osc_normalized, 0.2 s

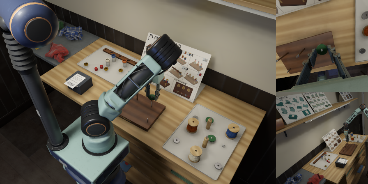R 460 27 128, 0 0 -100, 5 -100 0, 43. Base. Camera -345 -496 1103, 56 43 -71, 60 -80 -1

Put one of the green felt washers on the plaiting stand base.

[0.000, 0.000, -0.153, 0.000, 0.000, 0.000, 0.44, 0.000, 0.000, 0.000]
